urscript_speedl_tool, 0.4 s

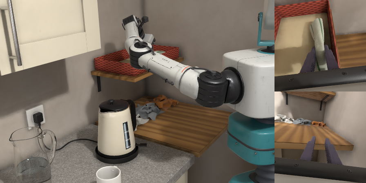R 435 653 1392, -69 1 73, 73 0 69, 31. L 56 362 1564, 36 75 56, 84 0 -54, 27. Base. Camera 672, -1 33 95, 100 4 0

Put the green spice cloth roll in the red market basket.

speedl(in_tool([0.000, 0.000, 0.000, 0.00, 0.00, 0.00]), a=5) # right
rq_move(193) # right
speedl(in_tool([-0.021, 0.000, 0.025, 0.00, 0.00, 0.00]), a=5) # left
rq_move(205) # left
set_base([0.000, 0.000, 0.000])
